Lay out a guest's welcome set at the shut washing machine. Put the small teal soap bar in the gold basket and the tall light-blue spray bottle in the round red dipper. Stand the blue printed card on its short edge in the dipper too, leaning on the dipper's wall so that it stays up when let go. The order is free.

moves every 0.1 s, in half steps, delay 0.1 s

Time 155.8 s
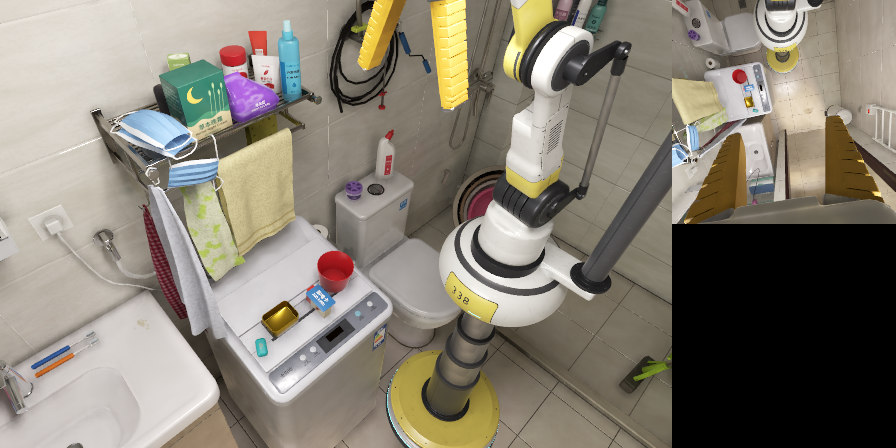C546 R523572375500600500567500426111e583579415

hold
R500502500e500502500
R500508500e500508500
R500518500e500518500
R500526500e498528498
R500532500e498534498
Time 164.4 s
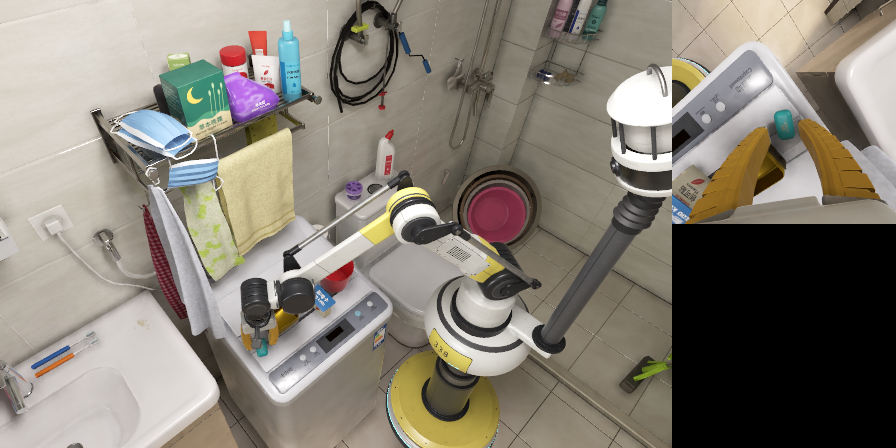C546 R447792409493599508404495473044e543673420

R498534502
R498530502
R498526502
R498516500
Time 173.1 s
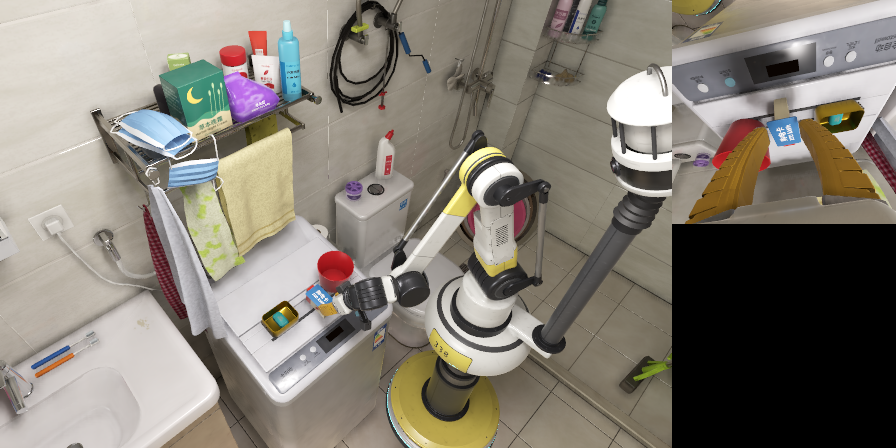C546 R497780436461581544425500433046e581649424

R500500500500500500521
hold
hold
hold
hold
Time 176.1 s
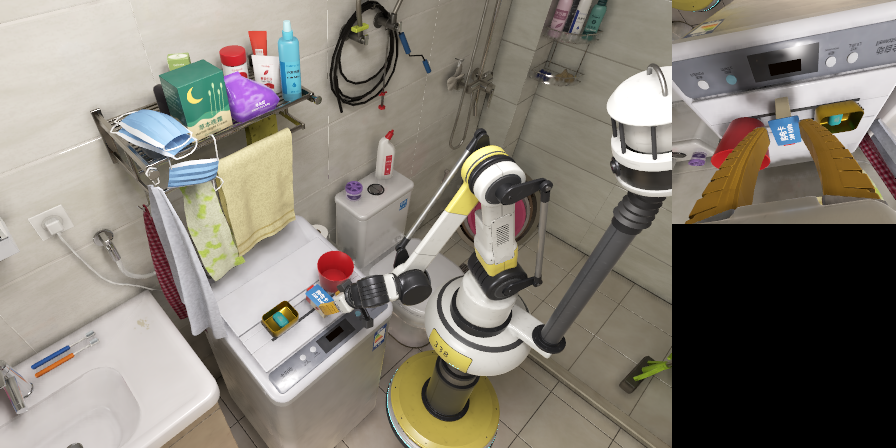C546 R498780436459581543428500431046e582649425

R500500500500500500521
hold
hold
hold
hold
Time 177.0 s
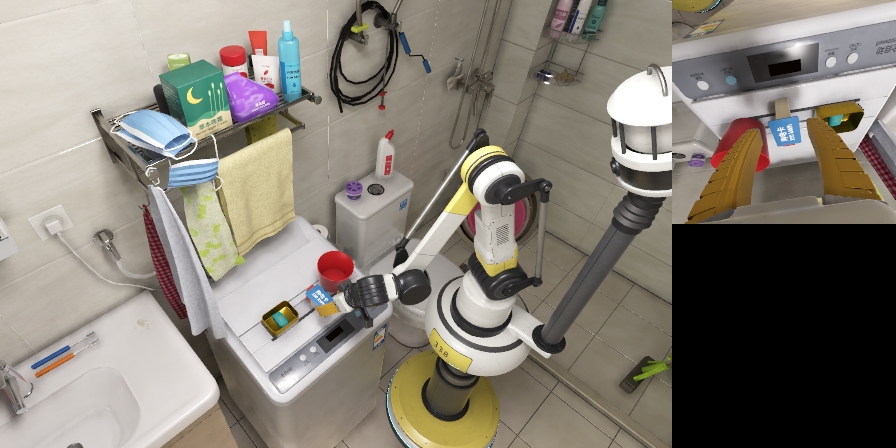C546 R498780437460582542427500431068e582649425

R491526506490504490500
R493528506492502491500
R495526503
R498518500
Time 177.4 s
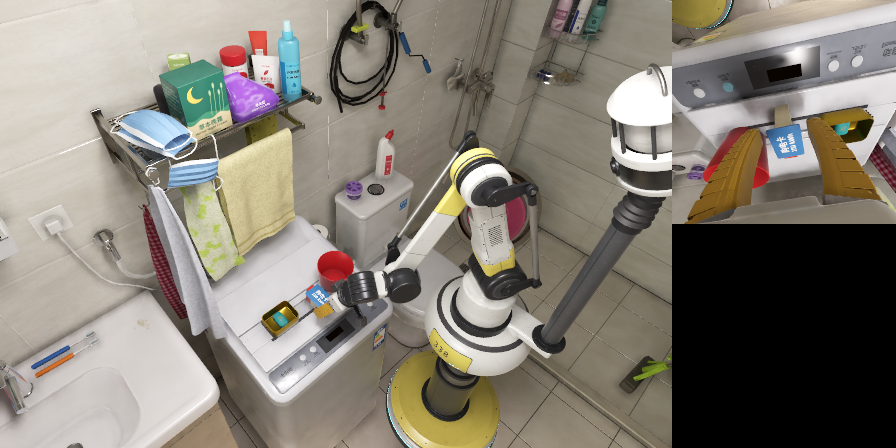C546 R496786438466586538426500433068e577650426

R500508500
hold
hold
R502500500500502500478
hold
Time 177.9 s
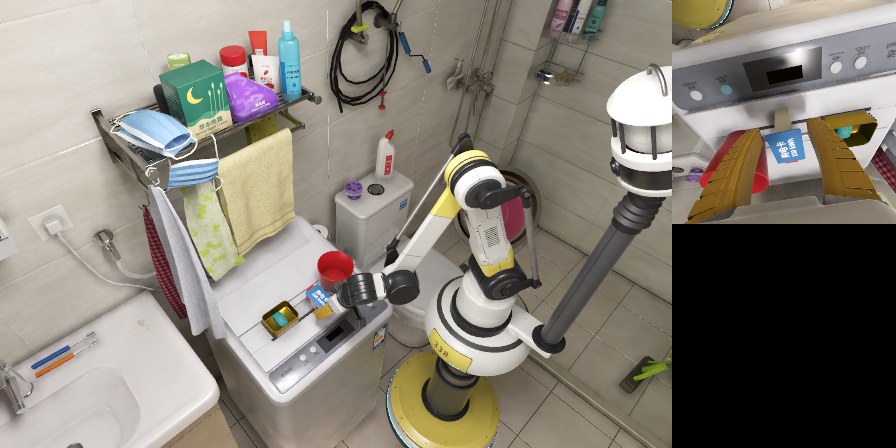C546 R496788438466586538426500433068e574652425

hold
hold
hold
hold
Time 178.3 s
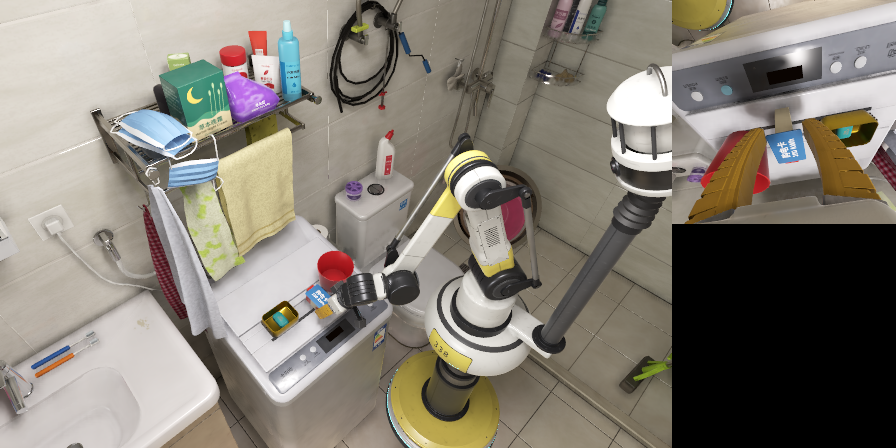C546 R496788438466586538425500433051e574652425

hold
hold
R500484498
R502468498
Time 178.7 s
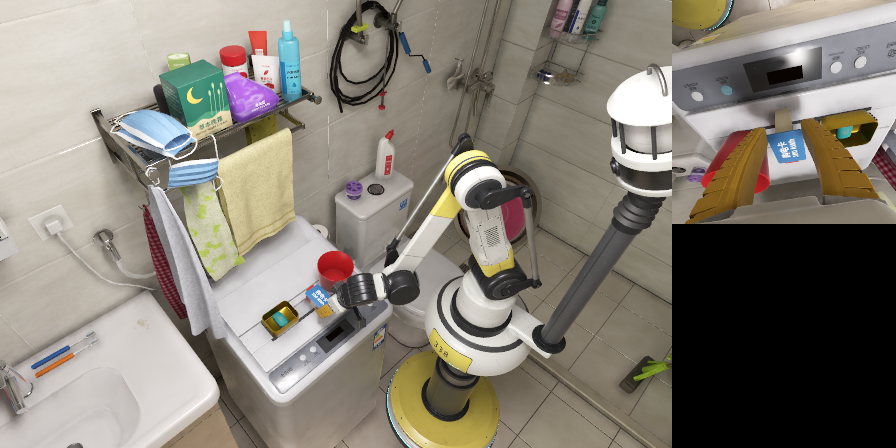C546 R496787438467586538425500433051e574652425

R503462497
R502468498
R500484498
R500494500
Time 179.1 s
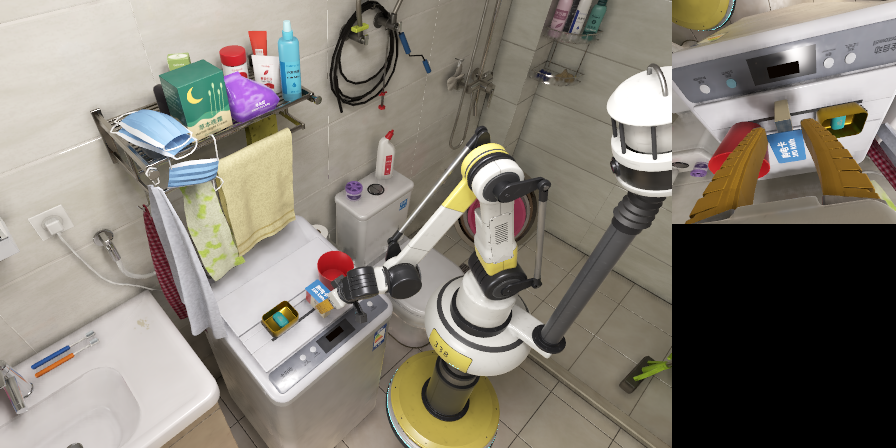C546 R496780437467586538425500433051e582648427

hold
hold
R502494502492502500500
R503486503483506497500
R504478507476510495500
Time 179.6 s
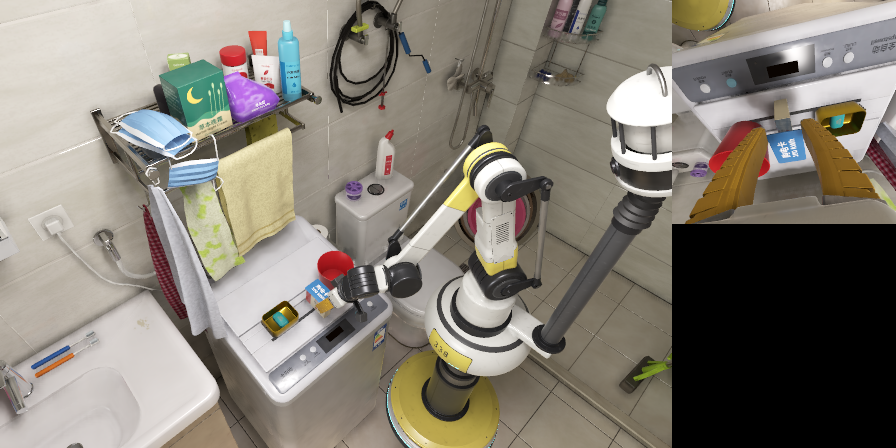C546 R496779437467588535424498435051e586647428

R504472509471512496500
R506468509469514496500
R508468509466516495500
R506468507468516494500
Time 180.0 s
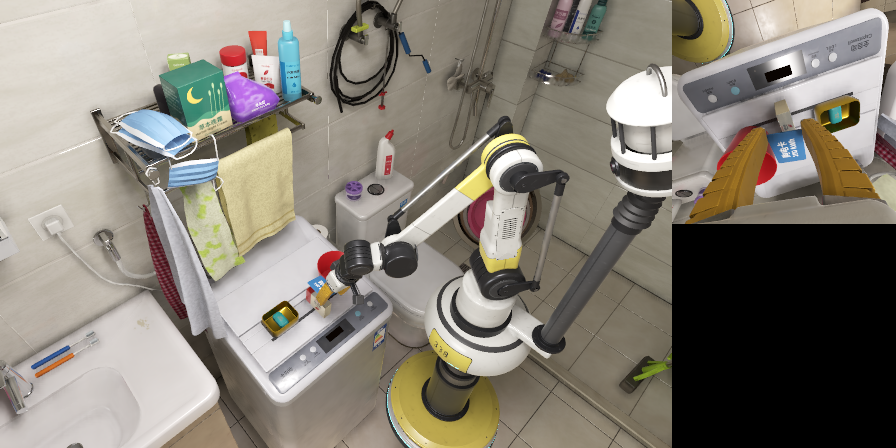C546 R497773439473594519419489442051e594645432

R504470507469514496500
R504470509469514496500
R504468509466514495500
R504470509468514494500
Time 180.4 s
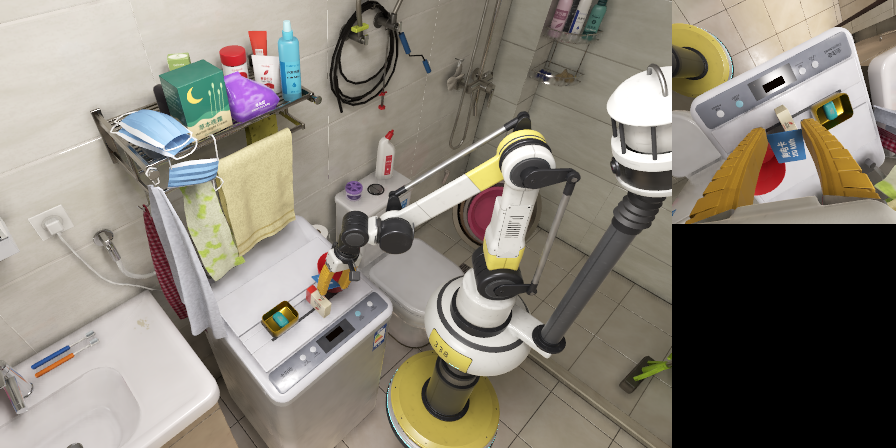C546 R499766441478597498412479456051e601644434

R504472511468516494500
R505478515468514494500
R504480518466514493500
R504482520466514493500
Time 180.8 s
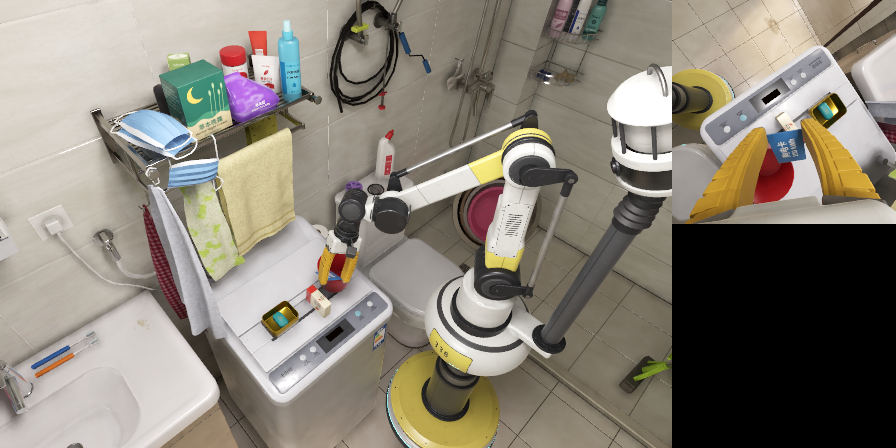C546 R500760443480595477408474472051e602644435

R505486522468514494500
R503490526468514494500
R502494528468514493500
R502496530466514493500
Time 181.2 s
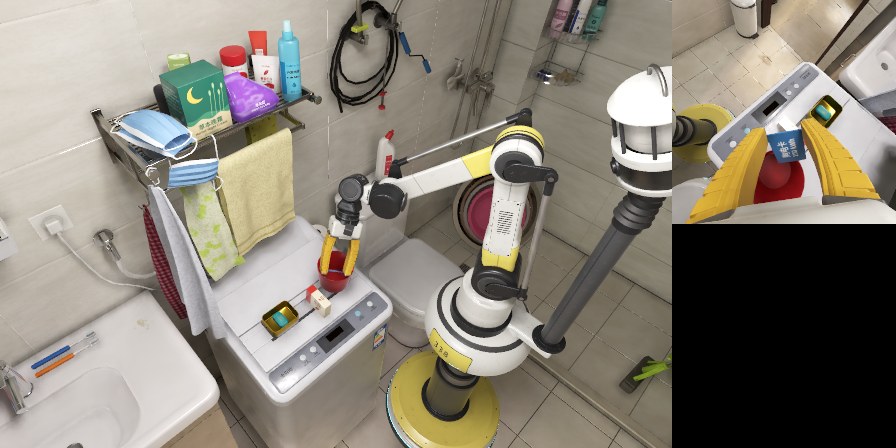C546 R501757448480587455404473490051e597645439

R502498530466514495500
R503498532468514494500
R503498532468514493500
R503498532468514493500
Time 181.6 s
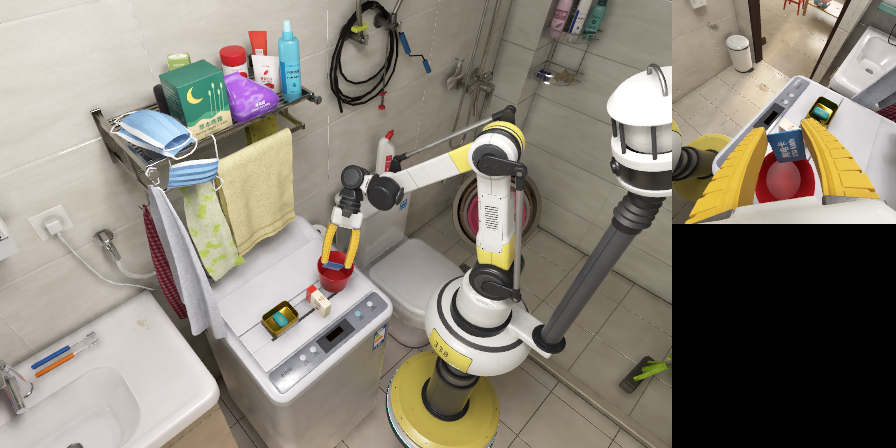C546 R501756455477574437403476507051e588648447

R503496532466514493500
R503496532466514495500
R500498531470514494500
R501498522476510495500
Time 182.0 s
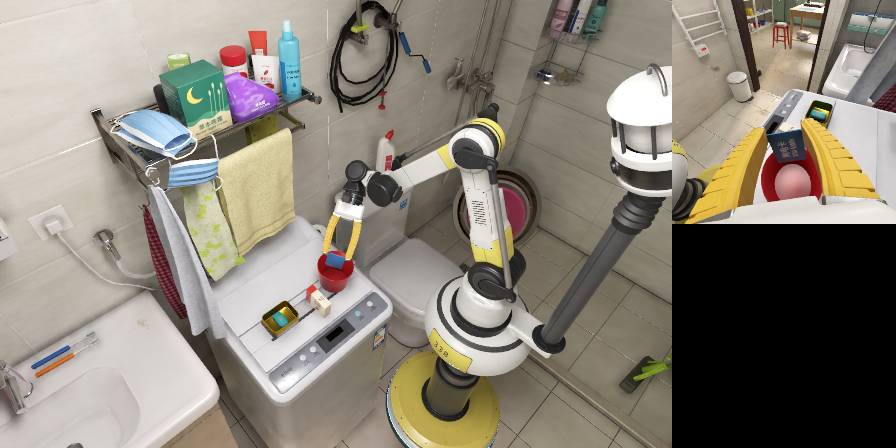C546 R502755462472558423404485523051e581652458

R501498514485506497500
R502500508492504500500
hold
hold
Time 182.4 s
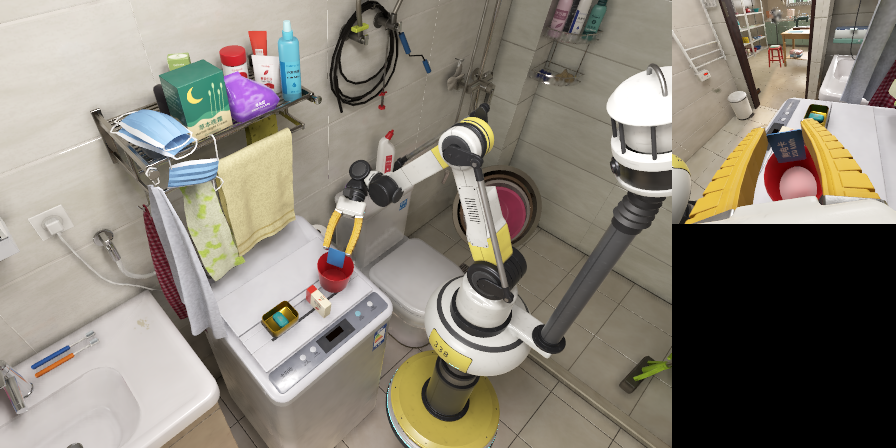C546 R502755466468548418405490531051e578655464

hold
hold
R498516498
R494538499
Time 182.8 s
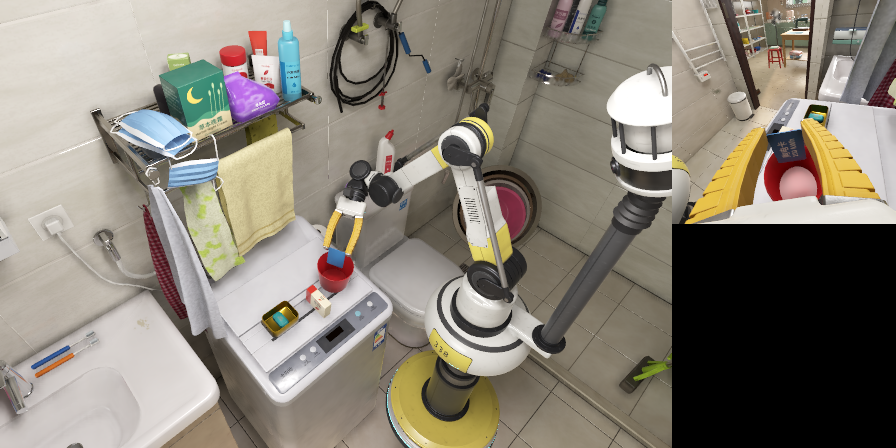C546 R502755466468548418405490531051e578656465

R492560500
R492574502
R492570502
R494556501
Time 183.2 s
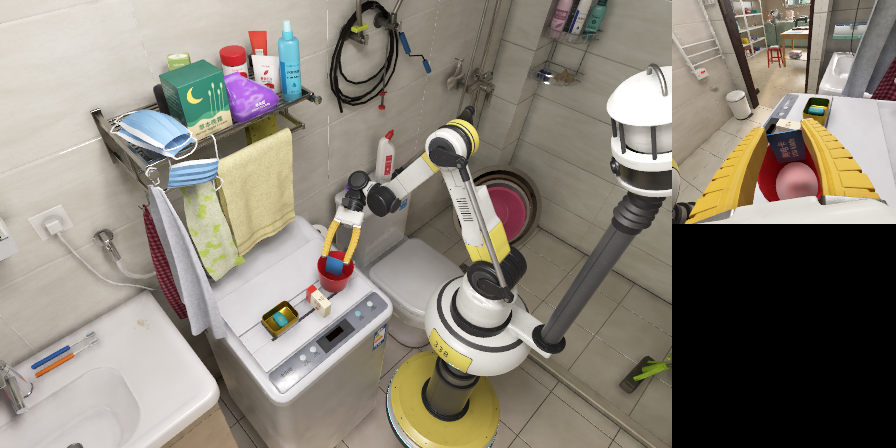C546 R501767466468547418405490531051e571662471

R498542500
R498530500
R498524502
R498520502502500498510
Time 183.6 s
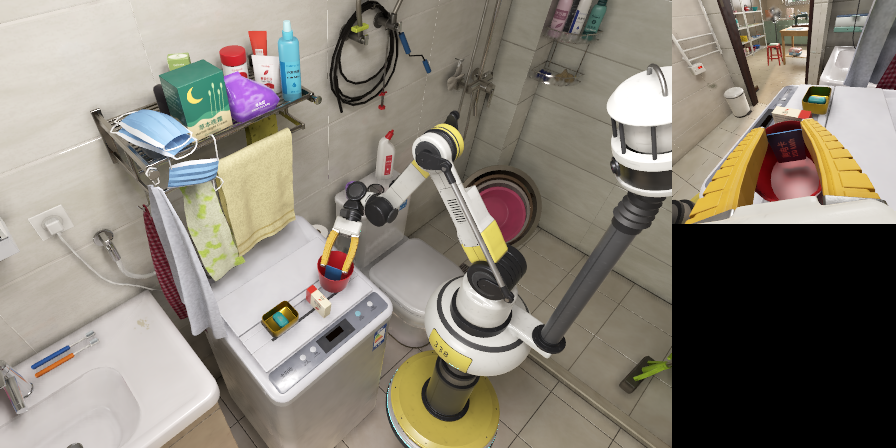C546 R500777466468547418405490531051e565668476

R500512502500500500509
R500504500500500500500
hold
hold
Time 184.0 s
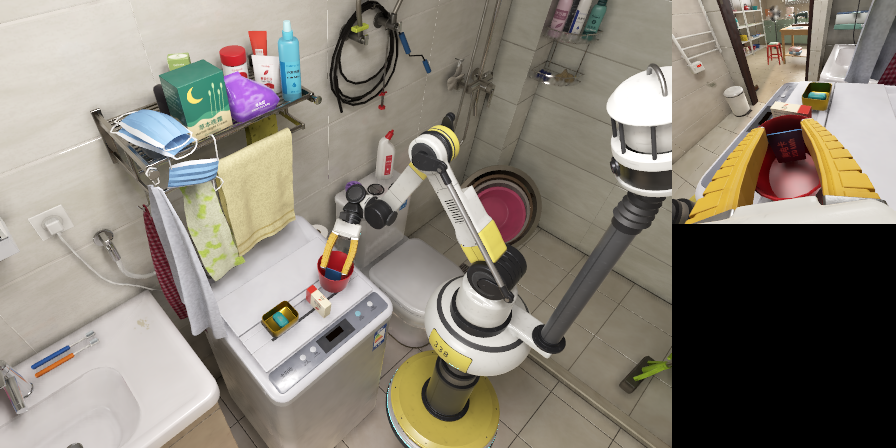C546 R500780466468548418405490531051e564670478

hold
hold
hold
R505484513
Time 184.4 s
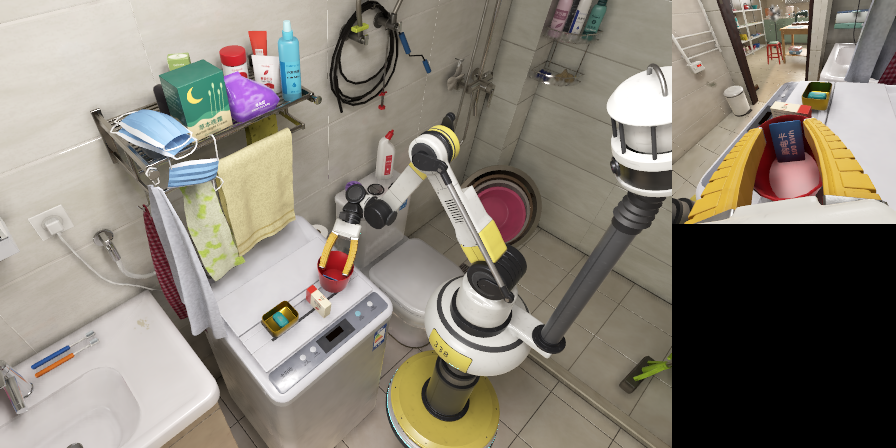C546 R500780466469548418405491531058e564670477

R511464524
R516448527
R516436527500500500513
R513420524498502500500
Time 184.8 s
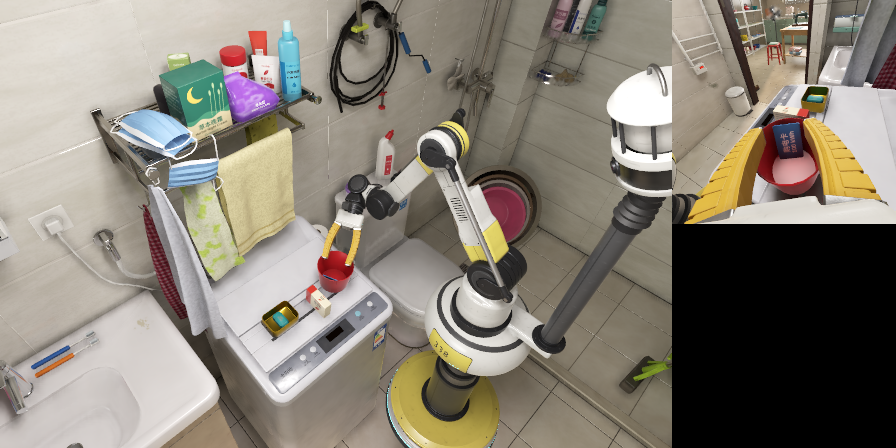C546 R502771471469548418405491531058e568666476

R510406520497506503500
R508398519497512503500
R506396519495518503500
R503394522493522504500
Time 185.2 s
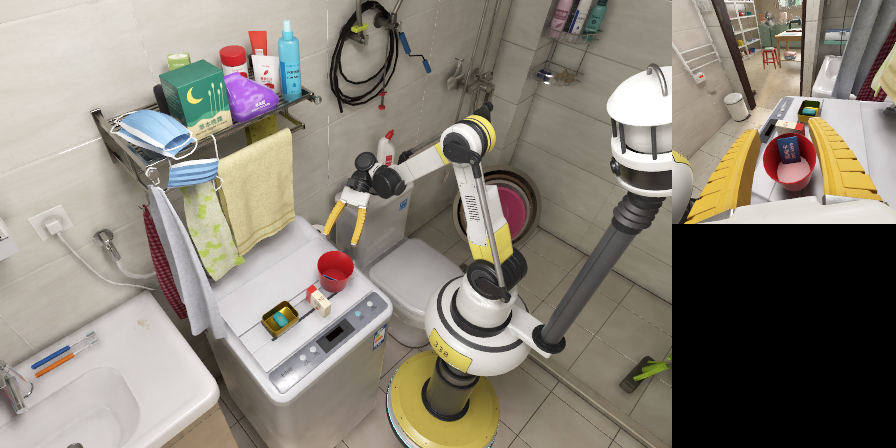C546 R504750476463547420407490537072e580656467

R501394524491524504500
R499396525491524506500
R501396524491524506500
R501396522491526506500
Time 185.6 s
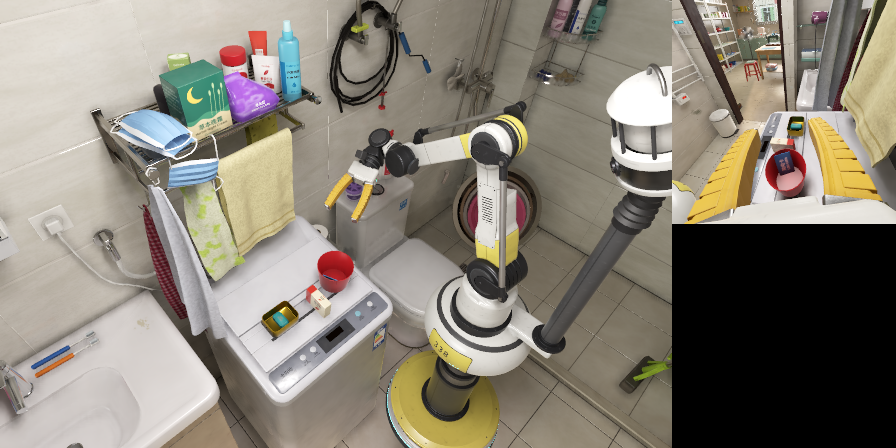C546 R505727481449542425415490552072e593648456

R501394524491526506500
R501396524491526506500
R499394525491526506500
R501396524493524506500
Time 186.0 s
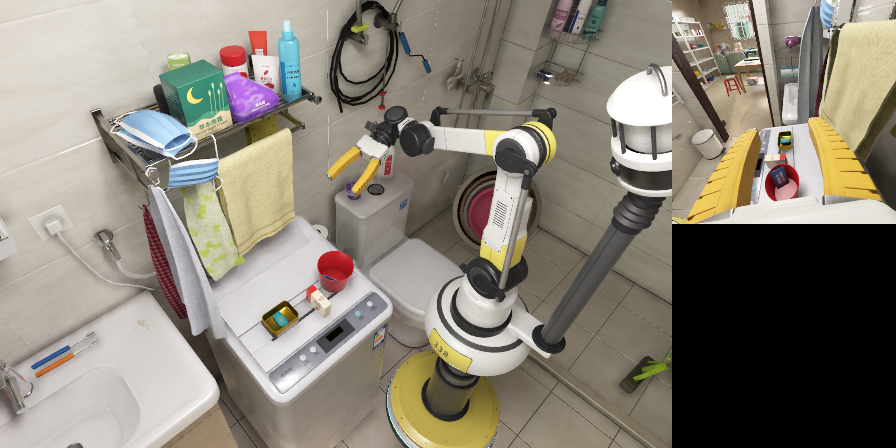C546 R505704487434537434427491568072e603645444

R501398524491524506500
R500398527491524506500
R500394527491526506500
R501396524491526506500
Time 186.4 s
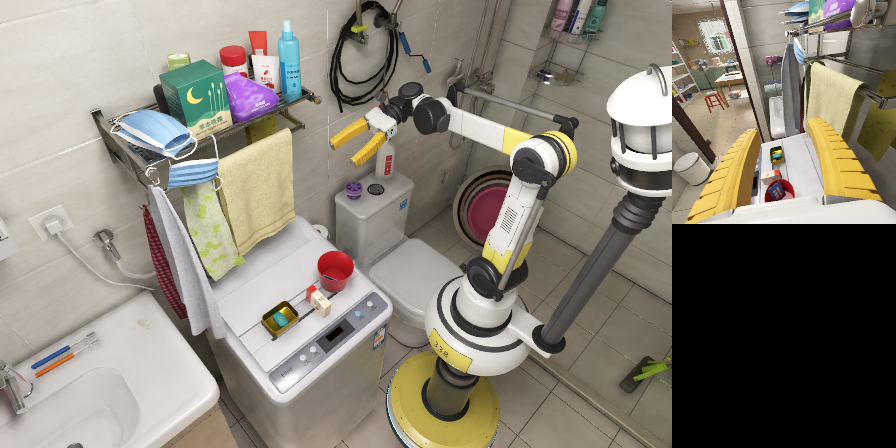C546 R506681492423532445440492580072e610644434

R501394524491526506500
R501396526493524506500
R500394527493524506500
R500396527491526508500
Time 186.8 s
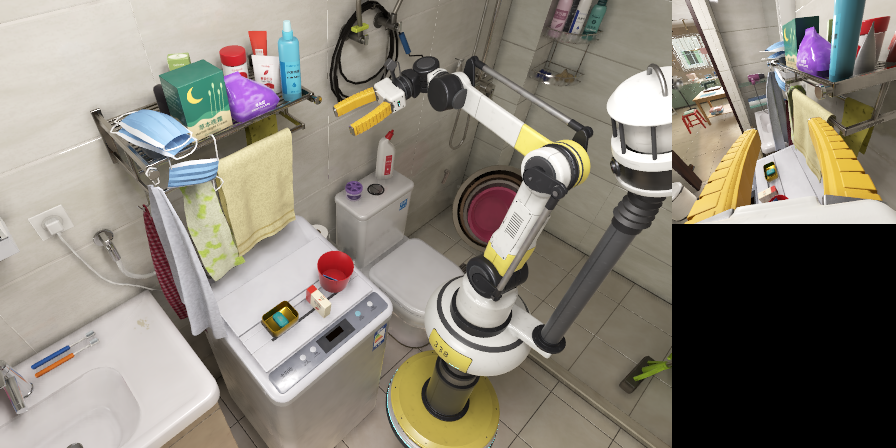C546 R506658498413528459456495590072e614644426

R500396527491526508500
R493400532493522506500
R480400541495520505500
R464410551495516505500
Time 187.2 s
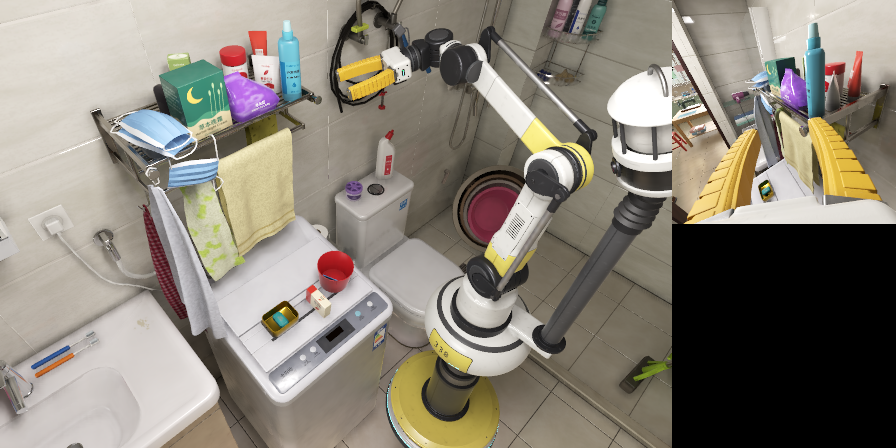C546 R505636504407524473472499596072e614644424

R452422553497512505500
R448442552
R448458544
R456478526
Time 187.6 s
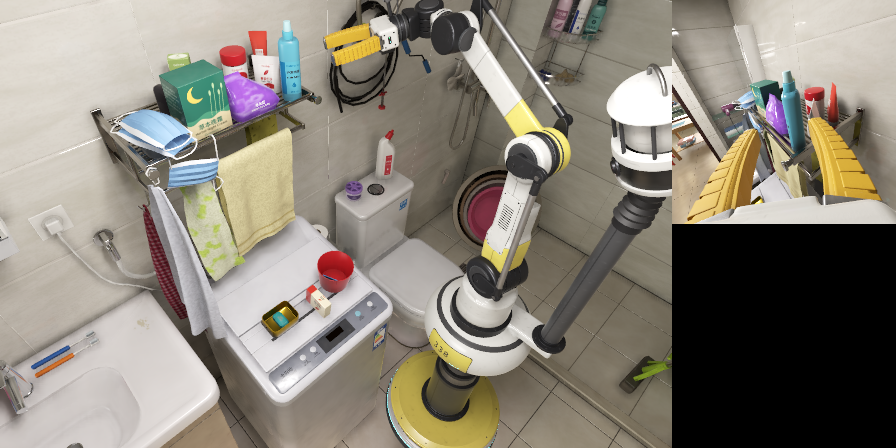C546 R495621515405522478478500597072e608644437

R467494509
R484500499
hold
hold
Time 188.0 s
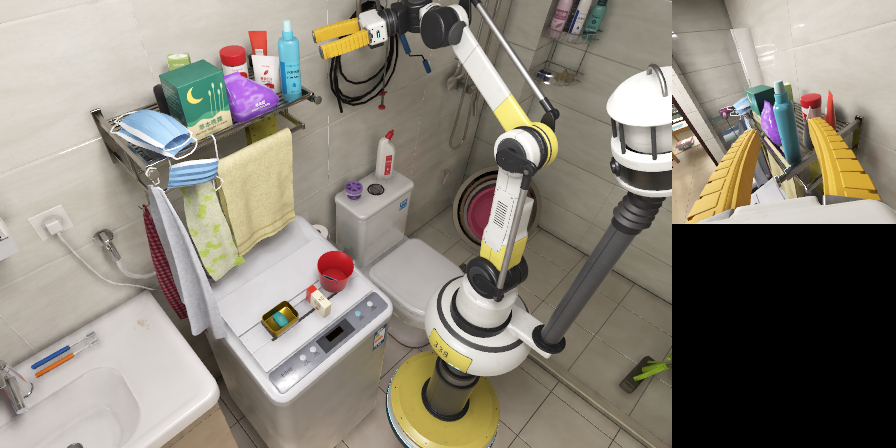C546 R490619517405521479478500598072e604645443

hold
R483502495
R464506493
R443512490
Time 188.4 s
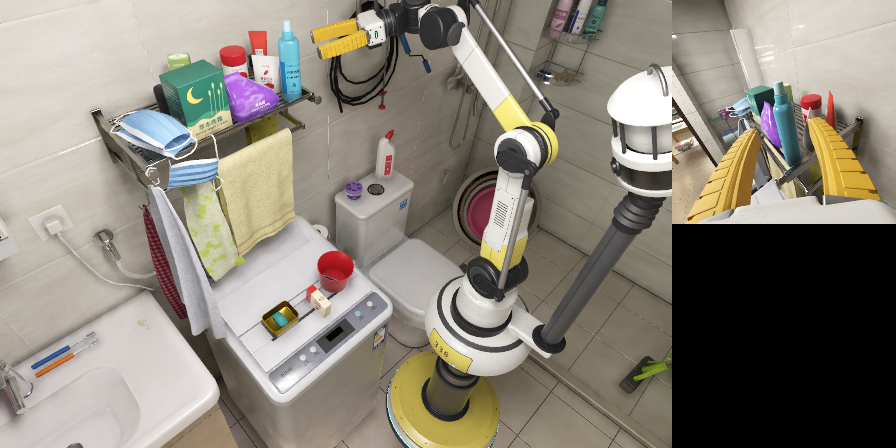C546 R487619516405521479478500598072e604645443

R432514486
R435512485
R448510488
R464508493
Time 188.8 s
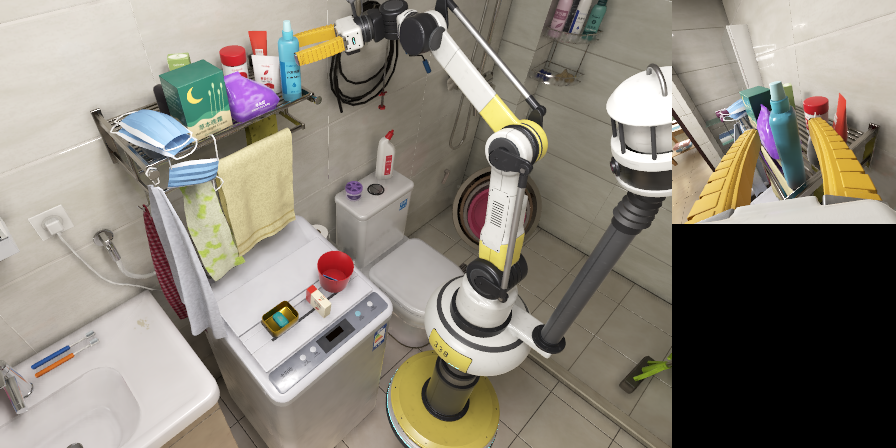C546 R474622513405521479478500598072e600645446

R474506495
R485504497
hold
hold
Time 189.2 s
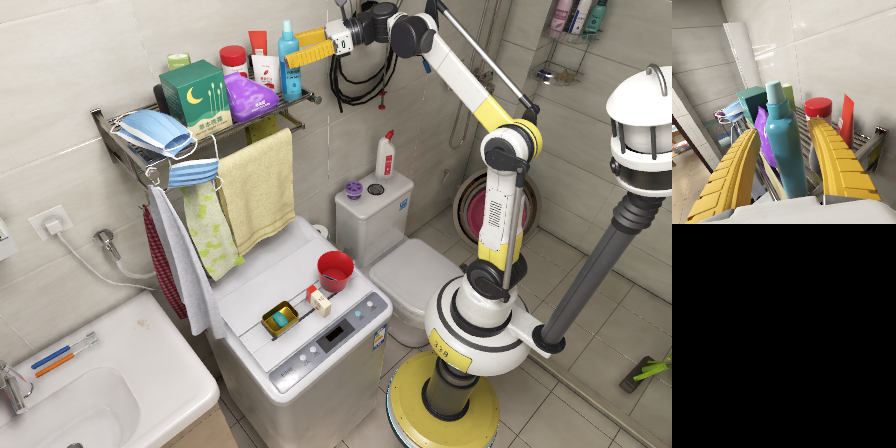C546 R469623512405521479478500598072e598646447

R502500500500500500460
R500500500500500500460
R500500500500500500460
hold
hold
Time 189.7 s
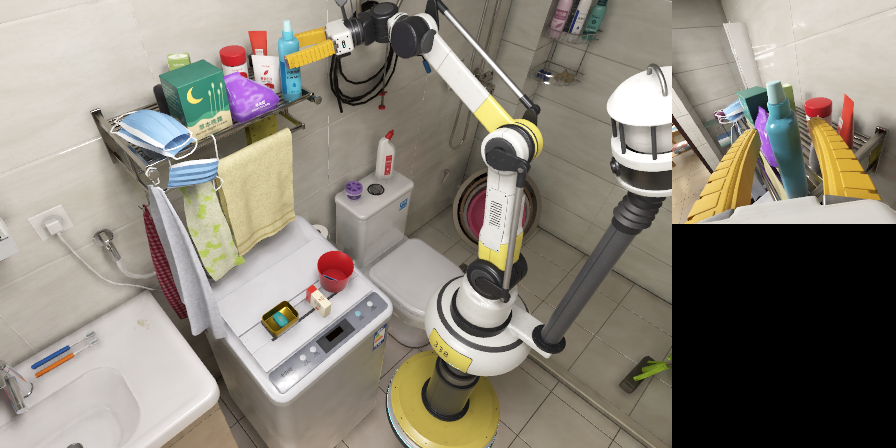C546 R469623512405521479478500598071e598646447

R500500500500500500463
hold
hold
R500498500
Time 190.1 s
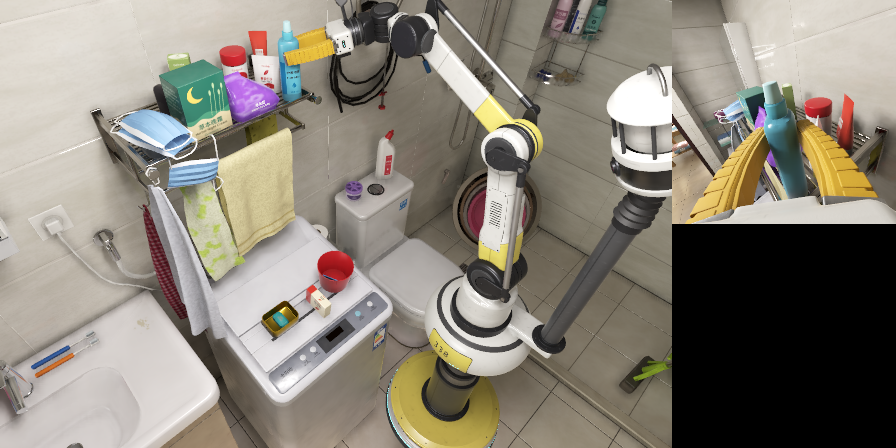C546 R469623512405521479478500598038e598646447

R500484500
R500468500
R500464500
R500468500
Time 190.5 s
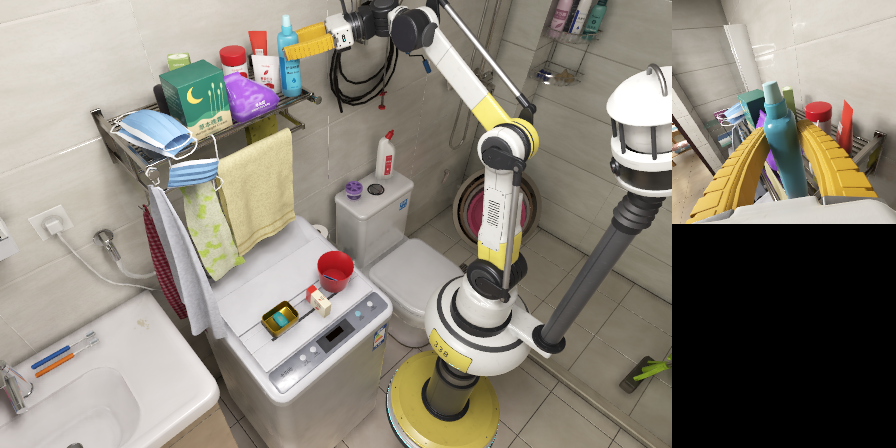C546 R469619512405522479478500598038e596646449

R500482500
hold
hold
hold
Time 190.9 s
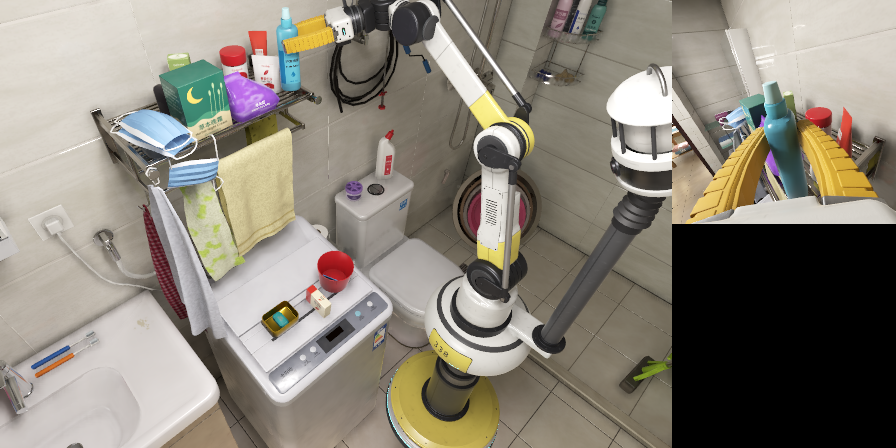C546 R469616512405521479478500598038e595647451

R517498484
R536496466
R557492443
R567494433
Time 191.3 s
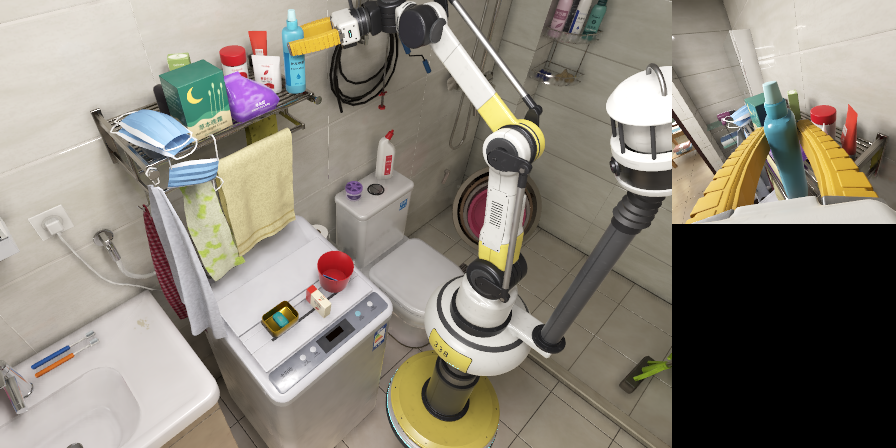C546 R476615506404521479479500598038e602645442

R571502428500498500500
R571516430500494500500
R557544441502488500500
R539574455502480500500
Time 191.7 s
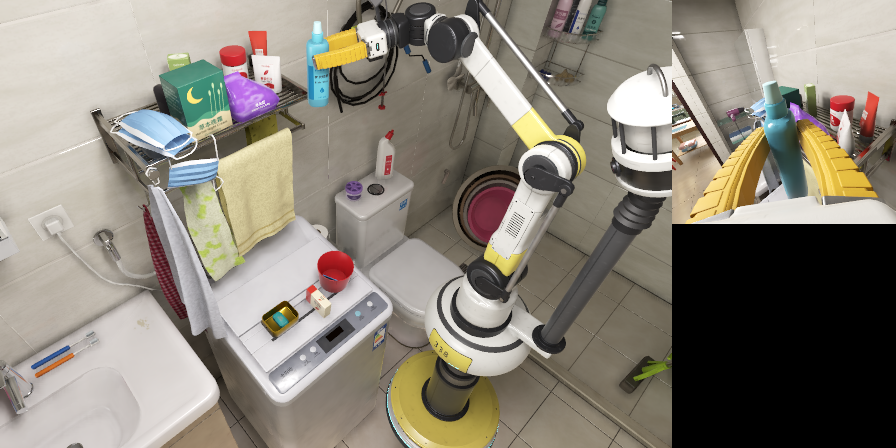C546 R489618492405520477477499597038e613644429

R522592471502476498500
R512600481503474497500
R509602484503474497500
R507602486503474497500
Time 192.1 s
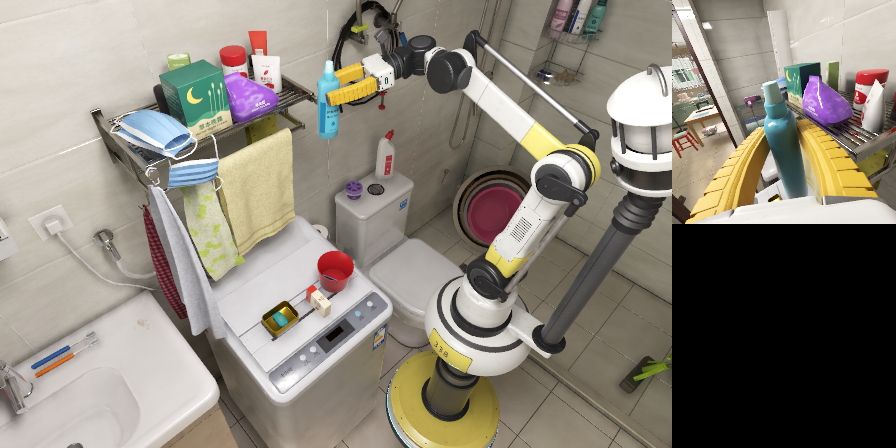C546 R494638485410520462460497592038e618645423

R507602486506474499500
R507602486506476499500
R509602486503476497500
R509602484503476497500
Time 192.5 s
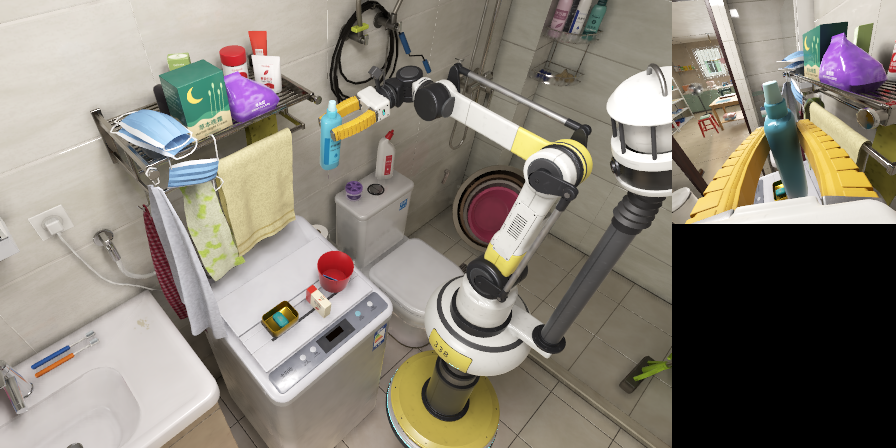C546 R496661482418520446445495583038e615644426

R509602486506474499500
R507602486506474499500
R507602486504476499500
R509602486504476499500
